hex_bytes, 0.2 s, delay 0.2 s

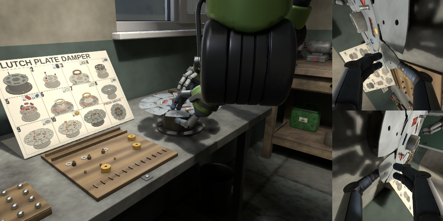R 62 257 994, -58 52 -63, -6 -80 -60, 25, tips 0 -23 146, 12 20 147, -12 19 146. L 33 257 737, -59 52 61, 8 79 -61, 25, tips 0 22 145, 12 -20 147, -12 -18 146. Base. Camera 347, 0 32 95, 100 1 0

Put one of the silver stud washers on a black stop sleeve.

7AA778766800800800CB4800800800800800800800800800779884782800800800CCC800800800800800800800800800800800800
